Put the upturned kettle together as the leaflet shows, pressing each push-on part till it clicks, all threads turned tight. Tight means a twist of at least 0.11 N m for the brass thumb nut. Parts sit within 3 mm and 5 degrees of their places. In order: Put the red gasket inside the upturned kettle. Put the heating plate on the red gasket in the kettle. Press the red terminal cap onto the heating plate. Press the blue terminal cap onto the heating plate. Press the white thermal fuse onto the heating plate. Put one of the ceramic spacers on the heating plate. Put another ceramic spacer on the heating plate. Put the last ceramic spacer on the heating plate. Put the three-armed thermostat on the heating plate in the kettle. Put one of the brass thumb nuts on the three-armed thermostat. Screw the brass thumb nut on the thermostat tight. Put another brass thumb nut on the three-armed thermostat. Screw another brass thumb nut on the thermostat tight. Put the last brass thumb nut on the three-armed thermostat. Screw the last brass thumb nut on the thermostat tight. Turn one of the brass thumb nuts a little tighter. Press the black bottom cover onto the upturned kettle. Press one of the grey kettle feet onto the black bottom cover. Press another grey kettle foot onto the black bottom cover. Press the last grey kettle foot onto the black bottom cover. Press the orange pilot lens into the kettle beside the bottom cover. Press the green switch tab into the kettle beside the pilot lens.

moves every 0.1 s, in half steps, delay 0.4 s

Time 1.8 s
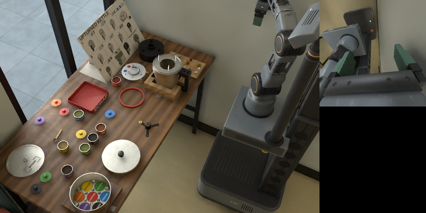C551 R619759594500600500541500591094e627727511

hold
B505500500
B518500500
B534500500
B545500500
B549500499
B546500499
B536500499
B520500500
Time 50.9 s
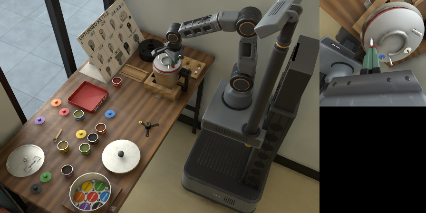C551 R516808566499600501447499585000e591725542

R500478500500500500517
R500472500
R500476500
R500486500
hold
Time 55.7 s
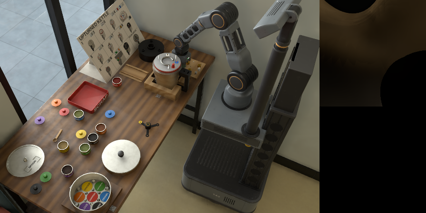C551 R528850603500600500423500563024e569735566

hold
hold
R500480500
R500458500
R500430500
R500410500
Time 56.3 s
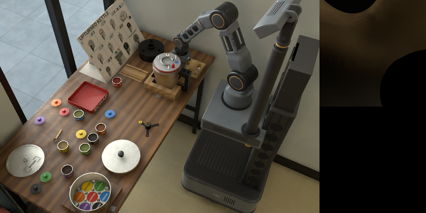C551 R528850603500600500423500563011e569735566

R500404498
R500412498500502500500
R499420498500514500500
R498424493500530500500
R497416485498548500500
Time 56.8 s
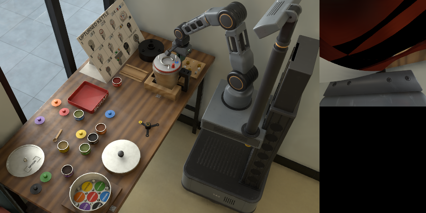C551 R528833603500600500423500563011e577730559

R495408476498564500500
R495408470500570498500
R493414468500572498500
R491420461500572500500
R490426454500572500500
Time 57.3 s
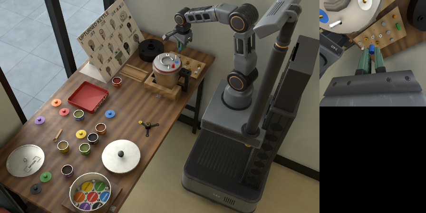C551 R528809600500600500444500583012e587726550

R490434446498572500500
R487446441498570500500
R486476437500564500500
R488510439500560500500
R491550453498562500500
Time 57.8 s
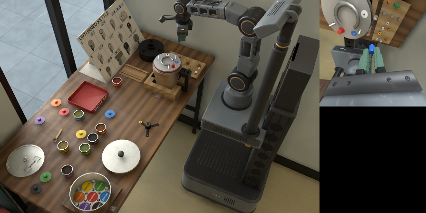C551 R526787589500600501509499600011e595725542

R493582468498564501500
R494588482500552502500
R498578491500534500500
R500558498500518500500
R500536500
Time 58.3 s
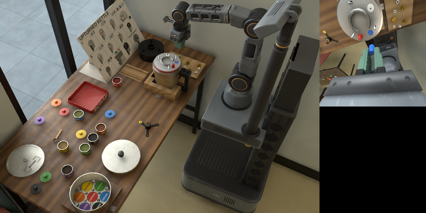C551 R523789574501600500564500577011e599725539

R500516500
hold
R500500500
hold
hold
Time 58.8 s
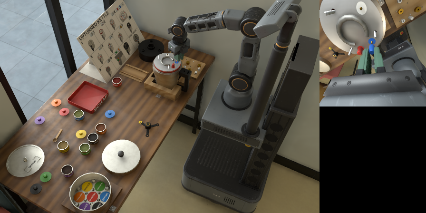C551 R523805572501600500580500560011e596725541

R500502502498500500500
R500504502
R500506502499500498500
R500508502
R500510502
R500512500
R500514498
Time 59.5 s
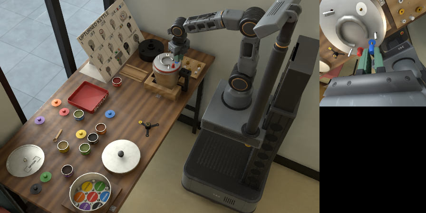C551 R522806572501600499580500560011e595725541

R500514500
R500512500
R500512500
R500514500
R500518500
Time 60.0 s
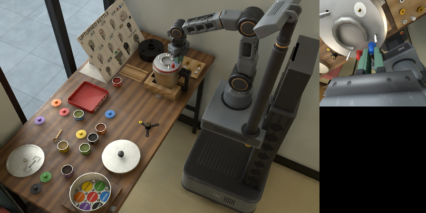C551 R522809572502600499580500560011e593725542

hold
hold
R500508500
R502502499
R502498499
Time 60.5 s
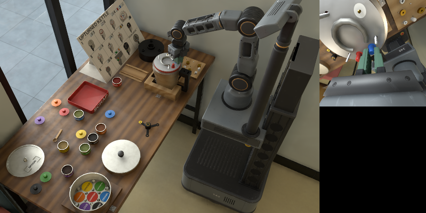C551 R522810572501600499580500560011e593725542

R500496500
R500494500
hold
hold
hold
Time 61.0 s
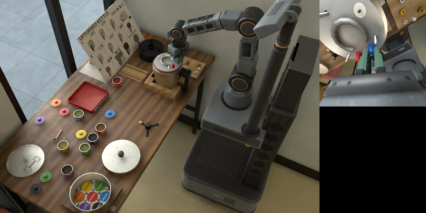C551 R522810572501600499580500560011e593725542

R500504500
R500506500500500500510
R500504500500500500506
hold
hold
hold
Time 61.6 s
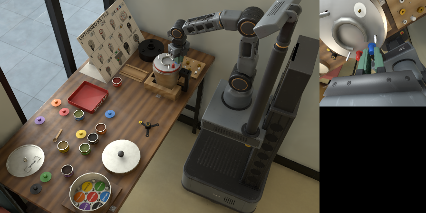C551 R523810572502600499580500560011e593725542

R500492500
R500486500
R500486500
R498488501500500502483
R497492503501500502500
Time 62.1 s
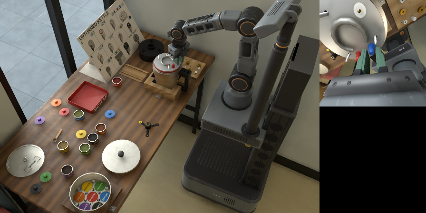C551 R523810572502600499580500560017e593725542

R497496505503500503500
hold
R500502502
R500504500
R500508500
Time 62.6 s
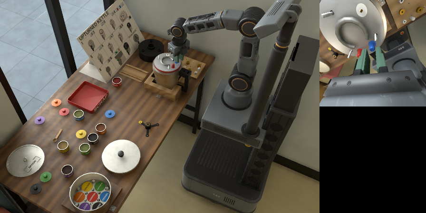C551 R522807573501600499580500560014e594725542

R500512500
R500512500
R500516500
R500520500
R500524500
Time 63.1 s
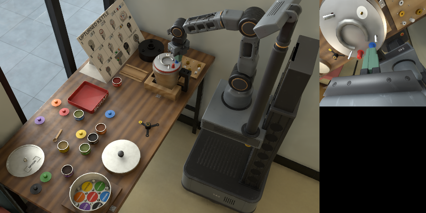C551 R522808573500600500580500560000e594725542

R500528500
R500528500
R500526500
R500516500
R500506500
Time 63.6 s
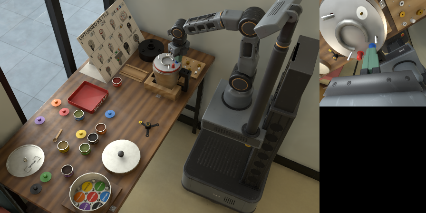C551 R522808573499600500580501560000e594725542

R500490500
R500478500499500498517
R500472500
R500476500500500500500
R500486500
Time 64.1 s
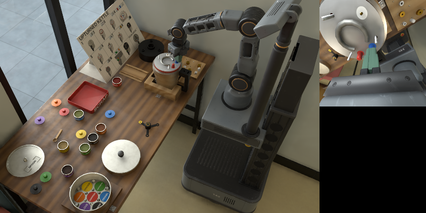C551 R522808573499600500580500560000e594725542

hold
R500500500
hold
hold
hold
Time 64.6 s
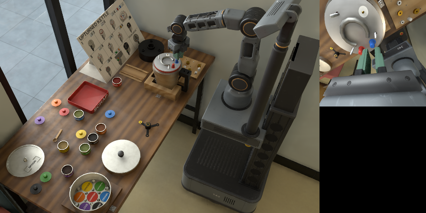C551 R522803573500600500580500560017e596725541

R500484500
R505470503500500500507
R522476518
R543492535500498500500
R560516548
R570538552500498500500
R569554554500496500500
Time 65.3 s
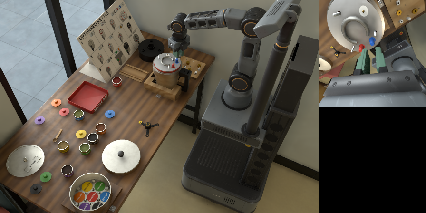C551 R522799573500600500580500560017e597725541

R566564551
R560572548502496499500
R556578542502496499500
R547586536500496498500
R538592530500496500500
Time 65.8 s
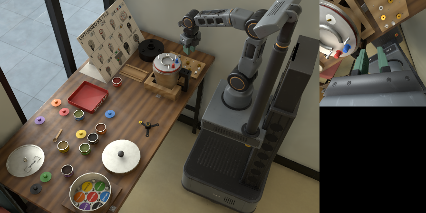C551 R538805586499600499578501562024e601725538

R527592523
R519586515500498498500
R511566507
R503540503502498500500
R502518500
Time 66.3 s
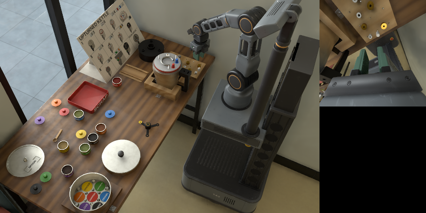C551 R552828597500600499576501565024e595725545

hold
hold
hold
R498512501
R498524501500502500500
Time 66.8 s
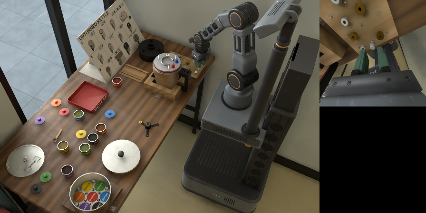C551 R555843599500600500575500566024e587727555

R500528500
R500524500
R500520500
R500514500
hold
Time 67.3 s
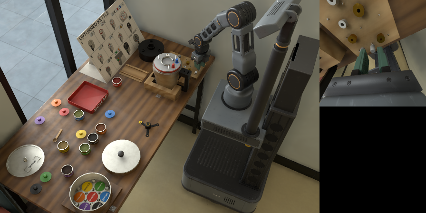C551 R555846599500600500576500565024e586728557

hold
R500500502500500500476
hold
hold
hold
hold
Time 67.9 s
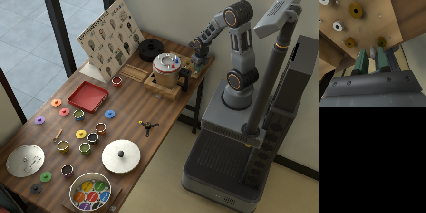C551 R555850599500600500576500565024e583729561

hold
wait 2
R500482498
R499462498
R490438498
R480422497
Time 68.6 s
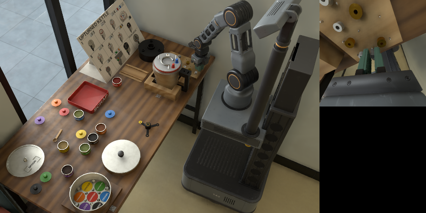C551 R555850599500600500576500565011e583729561

R469414492
R457412490
R449412488500498500500
R448414487
R445416489
